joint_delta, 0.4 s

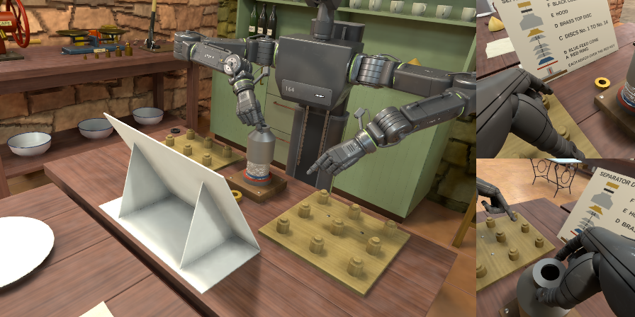R joints 94 44 -94 121 68 -44 79, 462 6 967, -18 50 -85, 94 34 0, 23, tips 14 14 104, 13 62 106, 5 37 53, -9 36 47, -18 35 43. L joints 104 71 -115 109 116 -34 11, 497 215 920, -19 -50 -84, -94 35 0, 59, tips 13 9 104, 12 -88 104, 5 -37 62, -8 -34 55, -18 -33 50. Torso joints 649. Base. Camera 1342 441 1346, -78 -45 -45, -53 84 8

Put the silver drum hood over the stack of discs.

R487498481499467517514485t502521495i502479494m500500500r500499500l500500500 L506499493500503502498499t500500500i500500500m500500500r500500500l500500499 B500500500
